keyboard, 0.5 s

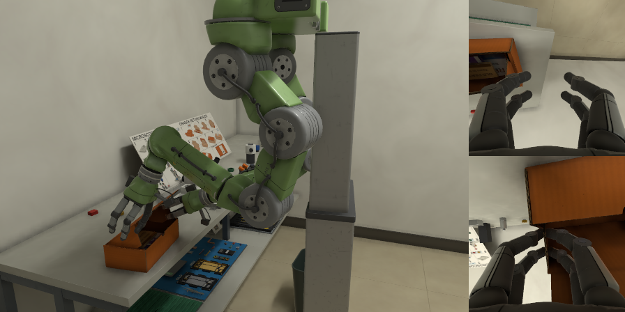R -238 493 1171, -87 41 28, -34 -8 -94, 0, tips 18 -9 146, 18 4 145, -18 6 146, -18 -6 146. L -294 425 894, -45 89 -7, -24 -19 -95, 52, tips 18 35 147, 18 -33 147, -18 -33 147, -18 33 147. Base. Camera 596, 0 25 97, 100 2 0

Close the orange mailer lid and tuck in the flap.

R> a1 thumb 0 -5 4 index -1 5 4 middle 0 6 6 ring 0 -5 5 L> d43 r21 w93 i5 l20 z40 thumb 0 11 0 index 0 -15 -1 middle 0 -11 0 ring 0 12 0
